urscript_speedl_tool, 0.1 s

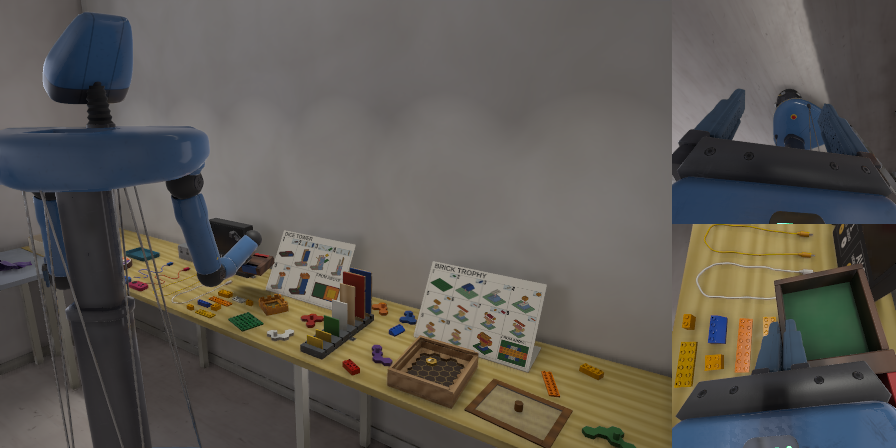R -473 719 1948, -53 69 50, 47 -25 85, 8. L -1148 726 1778, -1 100 3, 93 0 37, 94. Base. Camera 881, 0 26 96, 100 1 0

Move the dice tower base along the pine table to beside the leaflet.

speedl(in_tool([-0.085, 0.017, 0.190, -0.01, -0.02, 0.62]), a=5) # right
rq_move(255) # right
speedl(in_tool([0.000, 0.000, 0.000, 0.00, 0.00, 0.00]), a=5) # left
rq_move(0) # left
set_base([0.000, 0.000, 0.00])
